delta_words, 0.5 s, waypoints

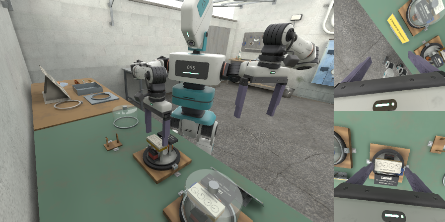R -32 369 557, 0 100 -1, -63 0 78, 109. L 330 228 514, 0 100 0, -98 0 -19, 128. Base. Camera 1363, 1 41 91, 100 -3 0

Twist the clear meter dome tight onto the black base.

R left 60 up 20 away 90 tipaway 0 close 51 L right 0 B500500500
